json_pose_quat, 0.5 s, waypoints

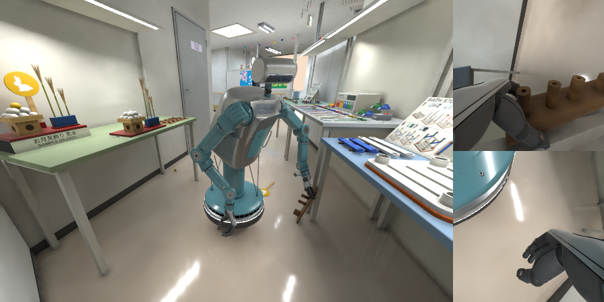R 153 -334 269, -40 -57 -72, 80 16 -57, 24, tips 15 27 124, 21 66 125, 4 66 126. L 491 321 280, 58 11 -81, -19 98 0, 86, tips 15 4 124, 21 -97 125, 4 -97 125. Base. Camera 615 -872 1036, -57 73 -37, 79 61 -1
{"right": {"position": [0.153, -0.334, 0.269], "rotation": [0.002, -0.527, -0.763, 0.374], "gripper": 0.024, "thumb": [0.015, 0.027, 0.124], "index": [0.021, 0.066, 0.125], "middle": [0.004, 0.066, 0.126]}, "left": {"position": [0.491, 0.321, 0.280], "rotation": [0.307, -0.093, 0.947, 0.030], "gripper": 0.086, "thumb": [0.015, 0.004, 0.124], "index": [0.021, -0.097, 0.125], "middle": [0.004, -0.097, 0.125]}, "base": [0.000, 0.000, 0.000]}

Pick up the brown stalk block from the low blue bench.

{"left": {"gripper": 0.059, "thumb": [0.016, -0.027, 0.124], "index": [0.021, -0.075, 0.126], "middle": [0.004, -0.085, 0.125]}}
